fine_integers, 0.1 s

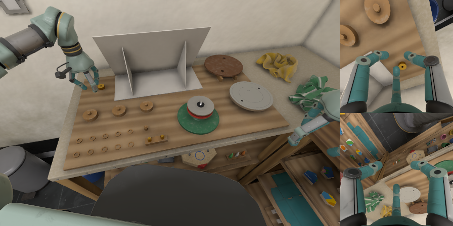R 326 -295 1048, 0 0 -100, 66 75 0, 72, tips 0 -43 146, 38 22 146, -38 22 146. L 543 410 943, -1 0 -100, -35 94 0, 40, tips 0 28 147, 24 -14 147, -24 -14 147. Base. Head 8 50. Camera 102 11 1356, 63 9 -77, 14 -99 0
32567,-29507,104829,11007,29416,-54,7151,0,-4342,14634,3804,2187,14633,-3810,2194,14640,54306,40950,94317,5508,-30849,54,3957,0,2782,14672,2420,-1393,14689,-2386,-1389,14704,0,0,0,1401,8738

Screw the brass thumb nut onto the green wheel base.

32536,-29514,104841,11009,29412,-42,7190,0,-4369,14638,3832,2214,14637,-3837,2223,14644,58647,42078,93265,5518,-30935,-6,3980,0,2777,14677,2446,-1421,14699,-2377,-1397,14710,-16,5,0,1394,8737
